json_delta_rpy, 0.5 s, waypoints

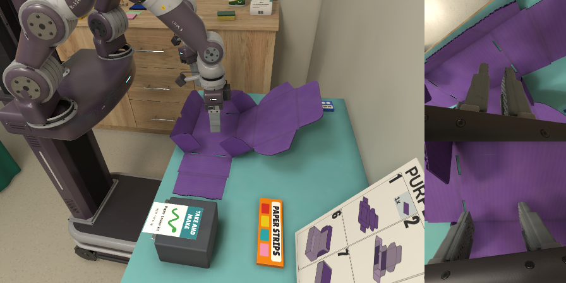R 476 -51 88, 2 2 -100, -21 98 2, 60. L 398 113 122, 19 -13 -97, 68 74 3, 20. Base. Camera 630 -708 599, -19 73 -66, 98 21 -4

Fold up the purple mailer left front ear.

{"right": {"position": {"x": 1.1, "y": 5.4, "z": -72.9}, "rotation": {"roll": -1.5, "pitch": 1.0, "yaw": -10.5}}, "left": {"position": {"x": -69.4, "y": 47.5, "z": -39.6}, "rotation": {"roll": 0.5, "pitch": -7.5, "yaw": -24.7}, "grip": 0.00}, "base": {"forward": -0.3, "left": 0.0, "turn_left": 0.0}}
